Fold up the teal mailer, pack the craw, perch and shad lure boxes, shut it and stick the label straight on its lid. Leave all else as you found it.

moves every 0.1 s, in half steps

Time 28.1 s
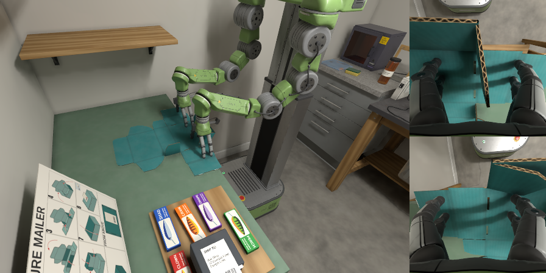C539 R480672506504599510541507409121t519432647i518569646m482568647r482432647e539621544 L503676451499600500541500409126t518574646i518425646m482425646r482574646e578626465

R469494537497500507500
R460490548497498508500i500501500 Lr500497501
R457484555497500507500t500494500i500506500m500506500r500494500
R456482557497500507500t500489497i500512497m500511497r500488497 Li500501500
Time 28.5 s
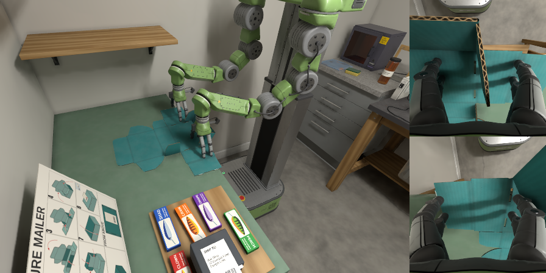C539 R470670517499600507541507409126t519428647i518575646m482572647r482428646e539621547 L503676451500600500541500409126t518574647i518425647m482426646r482574646e578626464

R444490559t500485493i500513493m500515493r500485493 Lm500501501
R424502559503500504500t500484490i500514491m500516490r500483490
R405510558t500482488i500516489m500518488r500482488 L504514501
R394514553t500483487i500518488m500519488r500481488 Li500501501
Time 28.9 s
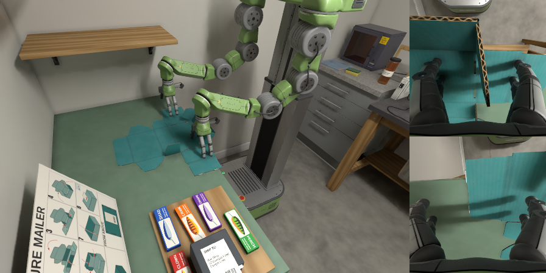C539 R452671530497600507541507409126t519406634i518593635m482592635r482408635e529619548 L503676451500600500541500409126t518574647i518426646m482426647r482574646e578626464

R394512535502500502500t500490491
R398508504505500503500
R411502484 L506514501499500504500
R431500482 L507512503495500511500
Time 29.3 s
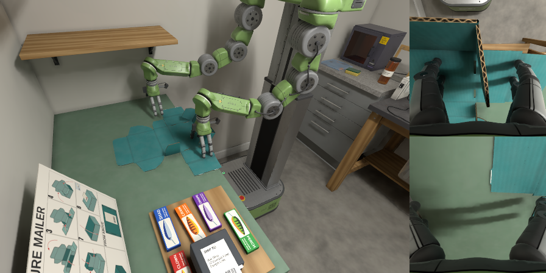C539 R431673531497600509541509409126t519399627i518602629m482603629r482397629e510613545 L503676451497600499541500409126t519574647i518425647m482426647r482573647e579626465

R458498488501500504500 L509512505490500518500
R485498492 L511514505488500526500t500497501m500501500r500499501
L511514505484500531500r500501500
L511514505484500531500
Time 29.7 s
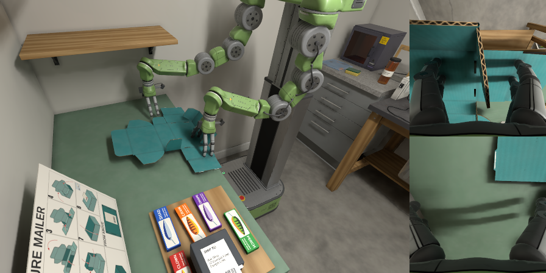C539 R428672530496599509541510409126t519399627i518602629m482603629r482397629e505610544 L504675451478597490541499409126t519575646i518426647m482427647r482573647e591630467

R506502487 L508514503486500526500i500502500r500502499
R518508467 L506514501489500522500t500496501m500499499
R526508454 L504514499492500515500m500499500
R525504452 Li500502501
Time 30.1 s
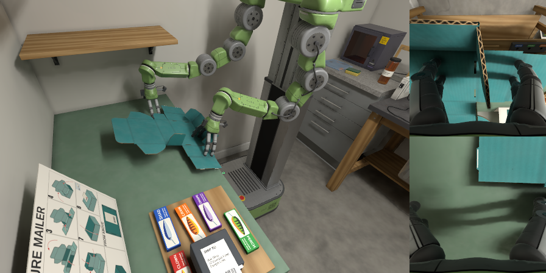C539 R431673524495599509540511409126t519399627i518596634m482603629r482397629e507612542 L505675452465592483541499409126t519575646i518425646m482426647r482574646e602632469

R520504459 L500514498502500498500
R514504474i500510492 L498514498505502489500
Ri500513489 L496516499507502479500t499495502i500501501m500499499r500498501
R501498496i500508492 L495516497512500470500
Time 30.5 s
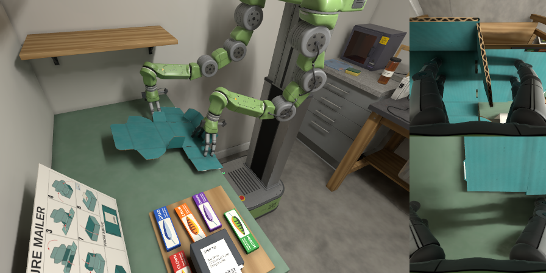C539 R434674519496599509541510409126t519399627i518602629m482602629r482397629e509612540 L505675451475596488541499409126t519574646i518426646m482426647r482575646e597631468

R501496494r500501500 L493516497514500468500r500498501
R504492487498500498500 L494516499516502467500r500498501
R507486481t500505504i500496502m500494503r500506503 L496516499514502470500t499496502
R512480472i500496502r500505503 L500516498511500476500r500497501
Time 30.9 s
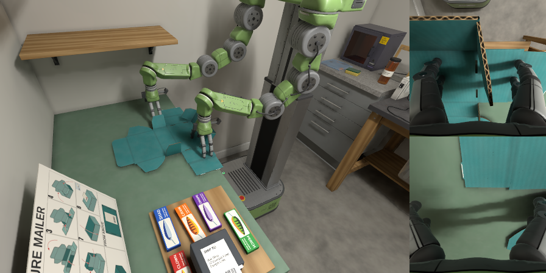C539 R435672516496600508541509409126t519402629i518597632m482598631r482403632e509612539 L504676451497600499541500409126t519574646i518426646m482426646r482575646e581627465

R518478467t500506505i500494503m500490506r500506503 L502514500506500487500
R519480465t500505504i500494503m500495503r500506503 Lr500497501
R522480458t500509508i500491507m500491506r500510507 Lm500501501
R525480452t500510508i500495504m500491506r500506504
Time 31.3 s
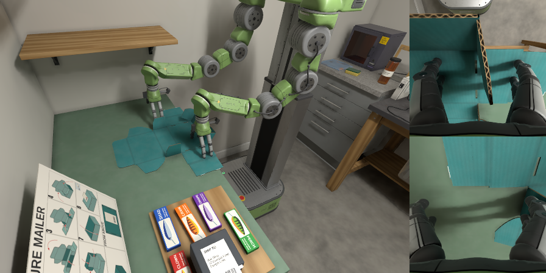C539 R439668508496600508541509409126t519411637i518588638m482589637r482411637e511611536 L504676451501600500541500409126t519574647i518426647m482425646r482575646e578625464

R525488448t500511508i500492506m500489507r500509506 Lr500497501e498512500
R527498446t500505503i500495503m500495503r500510506 Lt499496502
R527510448t500508505i500492505m500492505r500510507 Lm500502501r500496502
R525516452t500510505i500492504m500490505r500510506 Li500503501
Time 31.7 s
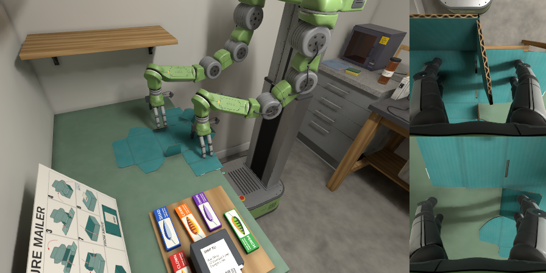C539 R445668496496600508541509409126t519421644i518577645m482579644r482422644e513611531 L504676451501600500541500409126t519574647i518426647m482425646r482575646e578626464

R524522458t500510504i500490503m500490504r500511503
R523524464t500508501i500493501m500490502r500505501 Lt498496501
R525518476t500505500i500495500m500489501r500507500
R533506493t500504500i500496500m500495500r500505500 L504514501502502498500
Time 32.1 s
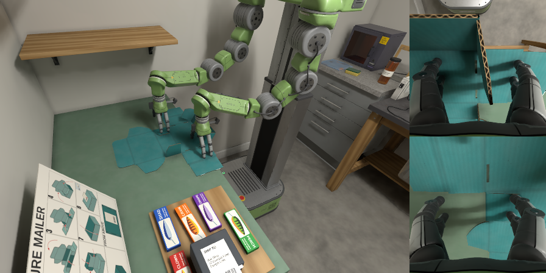C539 R450672490496600508540509409119t519432647i518566647m482565647r482432647e515613528 L504676451501600500541500409126t518574647i518426646m482425646r482575647e578626464

R544498508t500506500i500492500m500493500r500510500 Lm500503501
R550494513t500510500i500495500m500496500r500510500 L505514503r500496501
R548492513t500509500i500492500m500491500r500511500 Lt499497500
R544492514t500508500i500496500m500496500r500505500 Lr500495501
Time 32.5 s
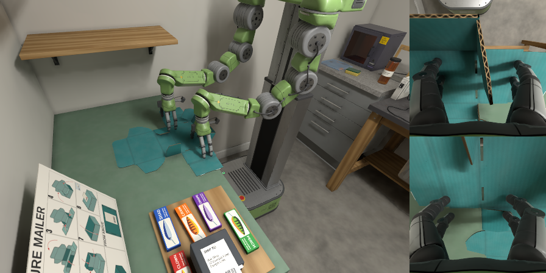C539 R461671492496600508541509409100t519443647i518558647m482557647r482445647e524617532 L504676451501600501541500409126t518574646i518426646m482425646r482575646e578626464

R532494510t500505500i500496500m500496500r500504500 Lt500497501r500495502
R515498504t500499500i500496500m500496500
Rt500499500i500496500 Lm500504501
Rt500502500m500498500 Lt500497501
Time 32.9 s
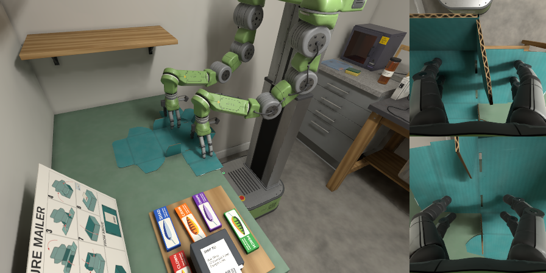C539 R464670493496600508541509409094t519444647i518554647m482553647r482447647e527618534 L504676451501600501541500409126t518574646i518426646m482425646r482575646e578626464

Rt500507500i500490500m500490500r500511500
Rt500501500i500499500m500499500r500501500 Lt500497501i500502502m500504502r500494502
Rt500499500m500502500r500498500
hold
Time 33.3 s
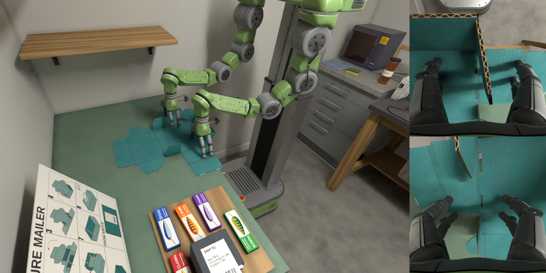C539 R464670493496600508541509409089t519447647i518552647m482552647r482449647e527618534 L504676451501600501541500409126t518574646i518426647m482426646r482574646e578626464

Li500503501m500504502r500494503
R498500500 Lt500497502
Rr500499500
Lm500504502
Li500502500
Lt500498501r500493502
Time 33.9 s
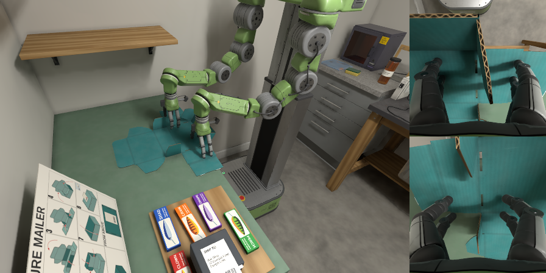C539 R463670493496600508541509409090t519447647i518552647m482553647r482447647e527618534 L503676451501600501541500409126t518574647i518426647m482426647r482575647e578626464

R500500498t500503500i500498500m500498500r500502500 L504512501r500495501
R489498493499500496500t500505500i500496500m500496500r500505500 L502494500t500494502i500509503m500510503r500489503
R480496489501498490500t500508500i500493500m500493500r500507500 L496474499t500488503i500518505m500519505r500481505
R476494485500498488500i500499500m500496500r500501500 L482464490502498498500t500483503i500526505m500527505r500474505
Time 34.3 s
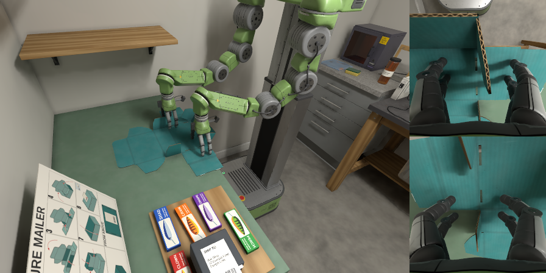C539 R460670491501600509542507409078t519453647i518548647m482548647r482452647e523616532 L502673450502600501541500409110t518565650i518439650m482439651r482560650e577625464

R474492486500500488500t500502500i500494500m500495500r500505500 L471464484501496496500t500489502i500517503m500517503r500484503
R474492486501500490500t500496500i500498500m500498500r500502500 L467466482501498496500t500509496i500488495m500486495r500513495
R476494485501500490500t500502500i500493500m500493500r500508500 L467470482501498494500t500508496i500487495m500485494r500513495
R476494485500498488500t500509500i500489500m500489500r500511500 L465474481503498493500t500499497i500495496m500494495r500504496
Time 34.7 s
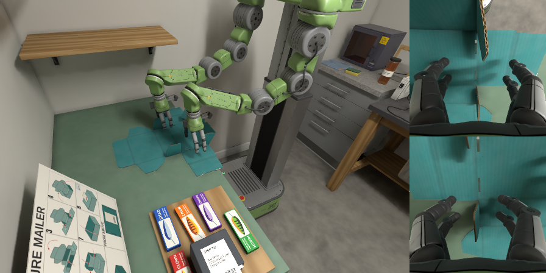C539 R454669488510599509542504410072t519455647i518543647m482543647r482457647e513609526 L495666446506600503543500410111t518565647i518438648m482437648r482562648e567619461

R474494486500498488500t500511500i500488500m500488500r500512500 L461480479505498491500t500488499i500506498m500505498r500494498
R474494488499500490500t500511500i500488500m500488500r500512500 L456488478506498487500t500485499i500509499m500509499r500491499
R476494487499500490500t500512500i500488500m500488500r500512500 L454494478506500487500t500491499i500510499m500510499r500490499
R482494490501500492500t500512500i500488500m500488500r500512500 L457494480506500487500t500494500i500511500m500511500r500489500
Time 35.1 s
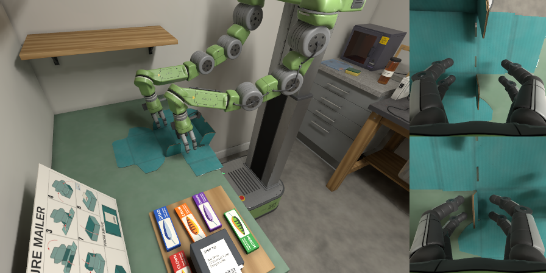C539 R449668484519598510543500410042t519470647i518528647m482528647r482472647e503600521 L485664441516598508543500410084t518550646i518449647m482448646r482550647e552610456

R489494493499500496500t500513500i500487500m500487500r500512500 L457494480506500487500t500496500i500512500m500512500r500488500
Rt500513500i500489500m500489500r500511500 L461494481507500489500t500495500i500511500m500512500r500490500
R502496500500500500500t500506498i500492498m500492498r500508498 L469494484505500491500t500494500i500505500m500505500r500495500
R504498501t500502500i500498500m500498500r500502500 L485494492501500496500t500493500i500504500m500505500r500497500
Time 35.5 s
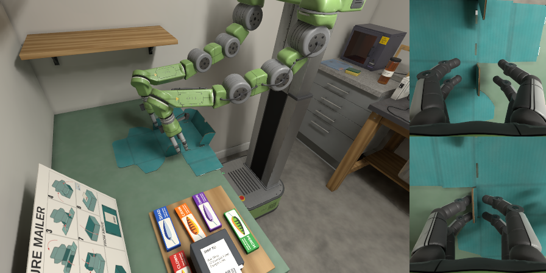C539 R447667484520597510543500410016t519483646i518515646m482515646r482484646e500597520 L477663437525596512543500410067t518543647i518460647m482459647r482540647e537599451

Rt500503499i500496499m500496499r500504499 Lt500502500i500504500m500504500r500496500
Rt500510497i500488496m500488496r500512496 Lt500496499i500513498m500513498r500487498
Rt500503500i500497500m500497500r500503500 Lt500499500i500501500m500501500r500499500
Rt500502501i500498501m500498501r500502501 Lt500491499i500507499m500508499r500493499
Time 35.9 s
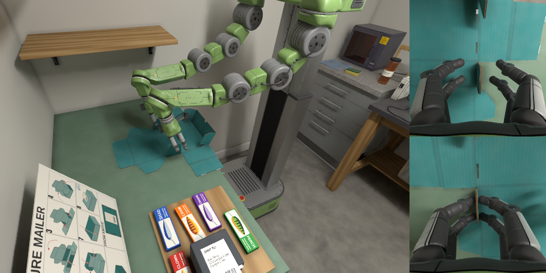C539 R447667484520597510543500410005t519488645i518509645m482509645r482490645e500597520 L477663438525596512543500410057t518540646i518467646m482466646r482533646e536598451

Rt500501502i500500502m500500502r500496502 L502498500t500497501i500494501m500495501r500506501
Rt500503501i500497501m500497501r500497501
Rt500504500i500496500m500496500
Rt500505500i500495500m500495500 Lt500501500m500497500
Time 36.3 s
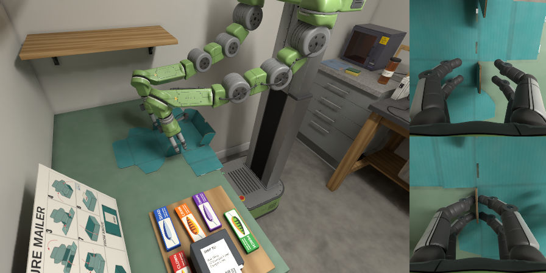C539 R447668484520597510543500410001t519491647i518508647m482508647r482487647e500597520 L477663437525596512543500410059t518538647i518463647m482463647r482537647e536598451

Rt500503498i500496498m500496498r500504498
Rt500509496i500488494m500488494r500513495
Rt500515492i500480489m500480489r500521491
Rt500516492i500480489m500480489r500519491
hold
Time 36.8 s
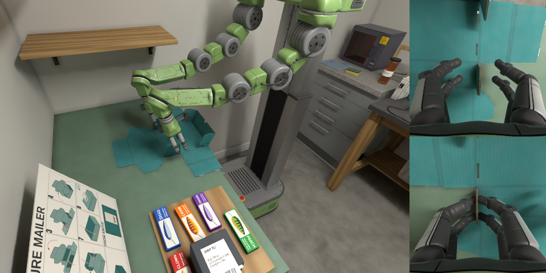C539 R447668484520597510543500410000t519492646i518506646m482505646r482492645e500597520 L477663437525596512543500410060t518538647i518462647m482462647r482538647e536598451

Ri500480488
Lt500497500i500503500m500503500r500497500
R507496503497500507500 Li500505499m500505499r500495499
R511494507492500515500 Lt500492498i500512498m500511498r500488498
R517492508489500524500 Lt500496500i500504500m500503500r500496500
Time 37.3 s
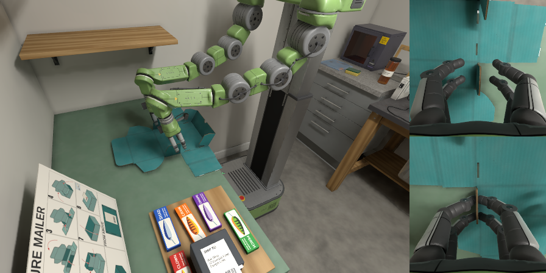C539 R448667484513599506543500410000t519493646i518506645m482505646r482492645e504602522 L477663437525596512543500410046t518532646i518470646m482469645r482530646e536598451

R520490509486500528500 Lt500497500i500503500m500503500r500497500
R522490511486500530500 Lt500492499i500510499m500510499r500490499
R522492511486500532500e573550542 Lt500496501i500504501m500504501r500496501
R521496509484500533500e542526522 Lt500496501i500503501m500503501r500497501e496504499
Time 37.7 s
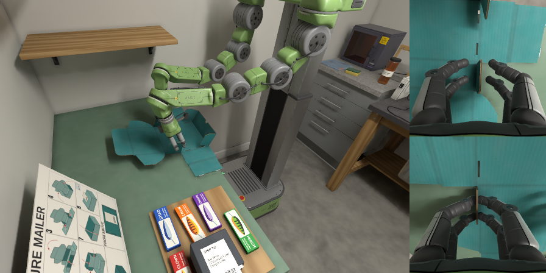C539 R452665486490599495543500410000t519493646i518506645m482505646r482492645e519614531 L477663437525596512543500410036t518527646i518475646m482474646r482525646e536598451

R522498511484500533500e573548544 Lt500498500i500503500m500503500r500497500e498504498
R524500511483500535500t500514493i500480490 Lt500491498i500513497m500512497r500487497
R524502511483500535500 Lt500495500i500504500m500504500r500496500
R522502511483500535500 Lt500497501i500502501m500502501r500498501
